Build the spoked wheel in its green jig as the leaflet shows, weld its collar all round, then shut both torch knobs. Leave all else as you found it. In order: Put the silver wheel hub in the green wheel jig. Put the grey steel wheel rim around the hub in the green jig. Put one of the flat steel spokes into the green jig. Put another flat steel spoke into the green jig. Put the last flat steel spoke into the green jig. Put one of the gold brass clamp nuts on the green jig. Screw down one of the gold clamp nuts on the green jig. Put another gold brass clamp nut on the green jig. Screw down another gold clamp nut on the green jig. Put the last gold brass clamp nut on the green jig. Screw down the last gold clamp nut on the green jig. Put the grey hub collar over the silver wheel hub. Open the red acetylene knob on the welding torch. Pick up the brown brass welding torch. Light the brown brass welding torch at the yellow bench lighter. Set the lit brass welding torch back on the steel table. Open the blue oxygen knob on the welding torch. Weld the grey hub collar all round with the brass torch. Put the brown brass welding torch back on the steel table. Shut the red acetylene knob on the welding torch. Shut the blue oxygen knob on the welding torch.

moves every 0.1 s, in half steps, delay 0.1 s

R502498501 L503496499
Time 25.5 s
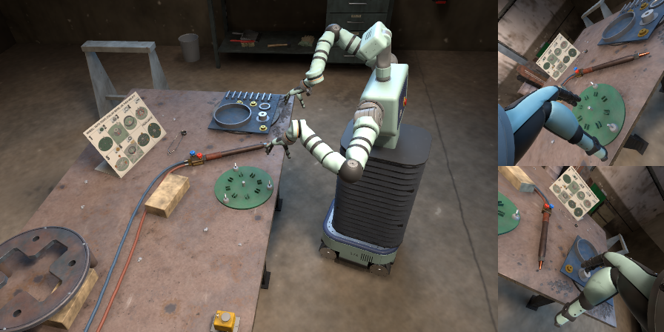C543 R543781668500600500410500543081t513490603i518589604m503589605e597711720 L517787578500600500590500457081t513510603i518411604m503410605e581753508

B502498500
R504496501 L503496502 B507494500
B513488500
B520481499
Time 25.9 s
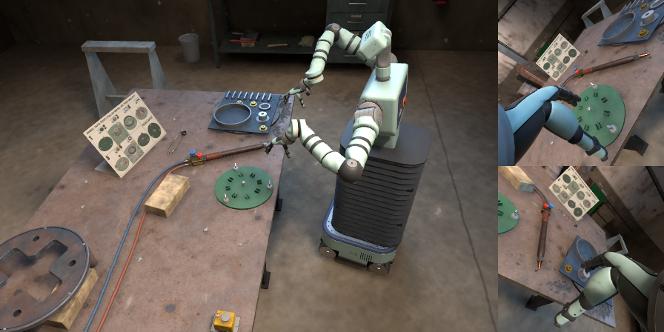C543 R542781671500600501410500543081t513490603i518589604m503589605e595711724 L516787581500600500590500457081t513510603i518411604m503410605e579752512

B526475499
B532470500
B537465499
B541461499
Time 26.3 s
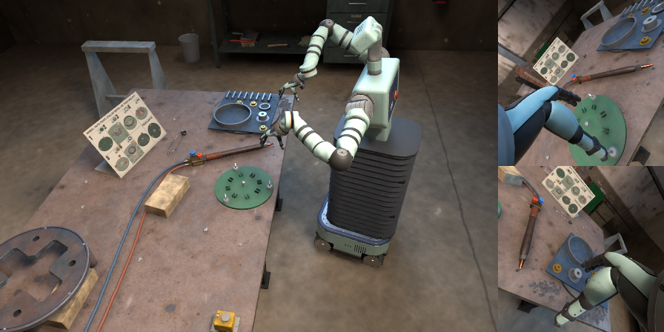C543 R535781690500600500410500543081t513490603i518589604m503589605e589711742 L508787600500600500590500457081t513510603i518411604m503410605e572752530

B544458499
B546456499
B548454499
B549453499
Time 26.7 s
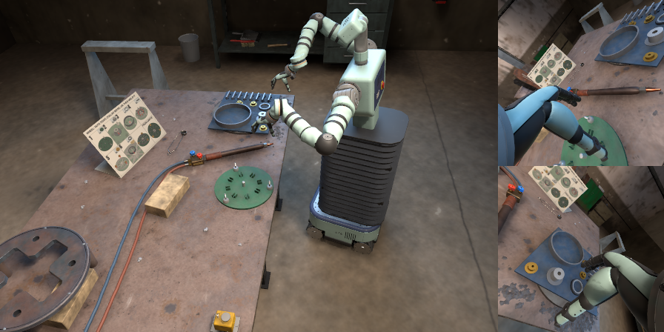C543 R525781716500600500410500543081t513490603i518589604m503589605e579711769 L498787626500600500590500456081t513510603i518411604m503410605e562753556

B549453499
B547455499
B545458499
B542460499
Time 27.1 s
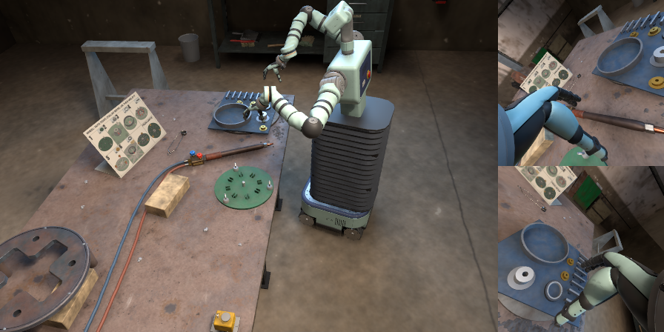C543 R513781747500600500410500544081t513490603i518589604m503589605e569710796 L487787658500600500590500456081t513510603i518411604m503410605e552753584

B538463499
B533468499
B528473499
B523479499
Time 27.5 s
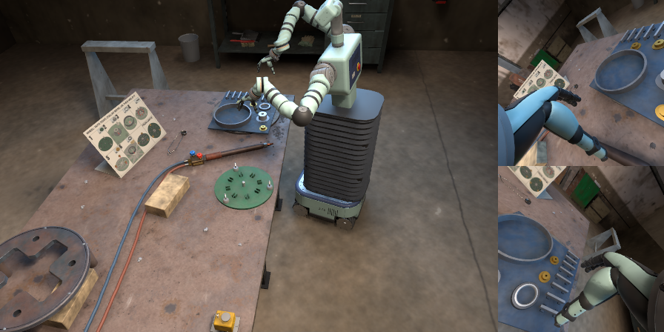C543 R508781765500600500410500544081t513490603i518589604m503589605e562710816 L480787675500600500590500456081t513510603i518411604m503410605e544753604

B516485500
B509491500
R503496495
hold
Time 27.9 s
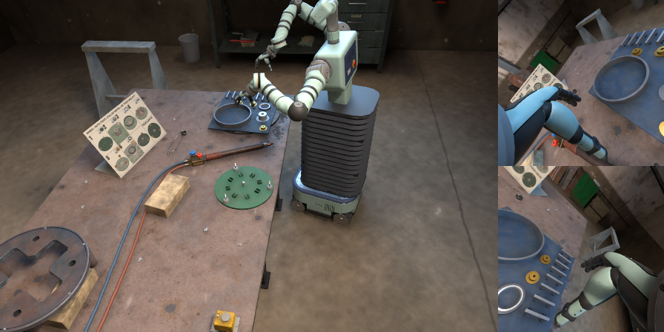C543 R505781771500600500410500544081t513490603i518589604m503589605e560710822 L478787681500600500590500456081t513510603i518411604m503410605e542753610

hold
hold
hold
hold
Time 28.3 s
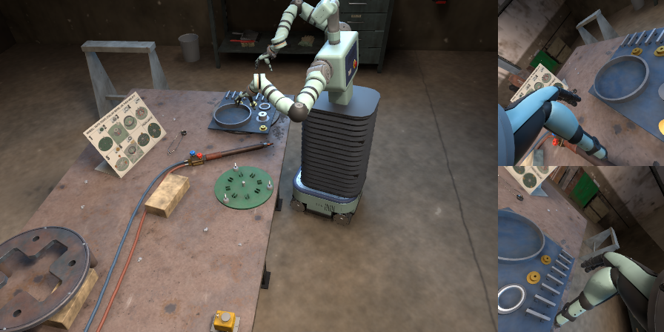C543 R505781770500600500410500544081t513490603i518589604m503589605e560711822 L478787681500600500590500456081t513510603i518411604m503410605e542753610

hold
hold
hold
R502506501e498502496 L502504501e497494501
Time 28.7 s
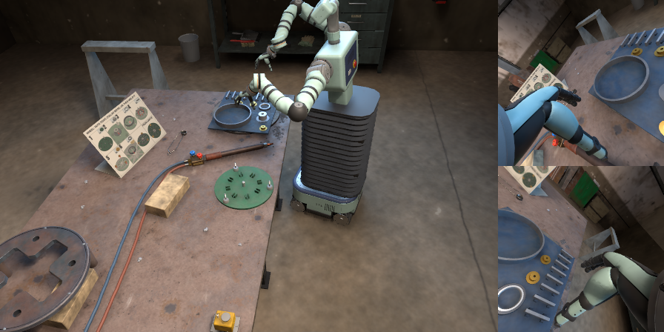C543 R505781770500600500410500544081t513490603i518589604m503589605e560711822 L478787680500600500590500456081t513510603i518411604m503410605e542753610

R501524503e495508494 L501522503e497496501
R501540503498500499500e491518492 L501538503498500499500e497510501
R501546503e488524492 L502546501e497530501
R502542501e488526492 L502542501e499536502
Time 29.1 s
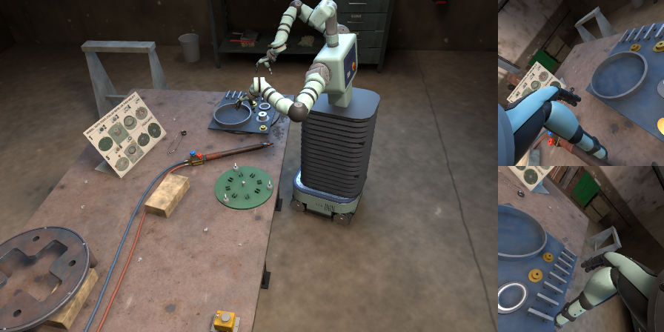C543 R505790771501600499410501544081t513490603i518589604m503589605e558714821 L478796681501600499590499456081t513510603i518411604m503410605e541756610

R504532501e490524493 L503532499e500538500
R507520500e495518497 L506520499e502540501
R506500499502500501500e500504493 L507502500502500501500e502524501
Re500498493
